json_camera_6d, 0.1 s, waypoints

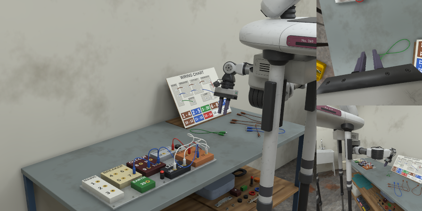R 327 32 1968, -18 98 6, -78 -18 59, 20. Base. Camera 772, -2 -95 -30
{"arm": {"position": [0.327, 0.032, 1.968], "rotation": [-0.594, -0.057, -0.802, -0.784, -0.182, 0.593], "gripper": 0.020}, "base": [0.000, 0.000, 0.000]}

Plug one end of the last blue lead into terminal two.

{"arm": {"position": [0.405, 0.033, 2.020], "rotation": [-0.779, -0.012, -0.627, -0.608, -0.234, 0.759], "gripper": 0.020}, "base": [0.000, 0.000, 0.000]}
